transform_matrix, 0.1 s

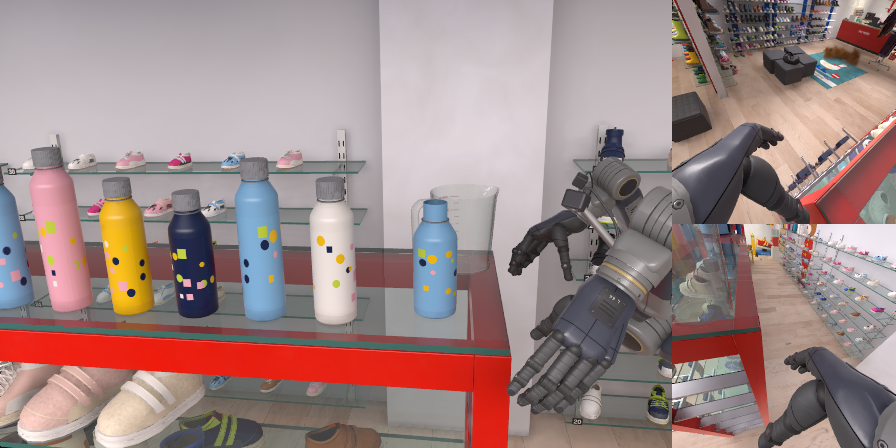R 406 -268 1429, 18 46 -87, 84 -53 -11, 96, tips 15 -12 123, 21 106 124, 4 106 125, -13 107 122, -28 104 102. L 485 228 1499, 54 -32 -78, -29 -94 19, 96, tips 15 12 123, 21 -106 124, 4 -106 125, -13 -107 122, -28 -104 102. Camera 581 937 1888, 19 -94 -28, -98 -19 -4
right matrix: 0.511 0.841 0.178 0.406 0.714 -0.531 0.456 -0.268 0.478 -0.106 -0.872 1.429; gripper: 0.096; thumb: 0.015 -0.012 0.123; index: 0.021 0.106 0.124; middle: 0.004 0.106 0.125; ring: -0.013 0.107 0.122; little: -0.028 0.104 0.102
left matrix: 0.789 -0.288 0.542 0.485 -0.124 -0.939 -0.320 0.228 0.601 0.185 -0.777 1.499; gripper: 0.096; thumb: 0.015 0.012 0.123; index: 0.021 -0.106 0.124; middle: 0.004 -0.106 0.125; ring: -0.013 -0.107 0.122; little: -0.028 -0.104 0.102

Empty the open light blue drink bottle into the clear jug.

right matrix: 0.510 0.841 0.179 0.406 0.715 -0.531 0.456 -0.268 0.478 -0.104 -0.872 1.429
left matrix: 0.694 -0.370 0.617 0.495 -0.138 -0.911 -0.390 0.212 0.706 0.185 -0.684 1.510
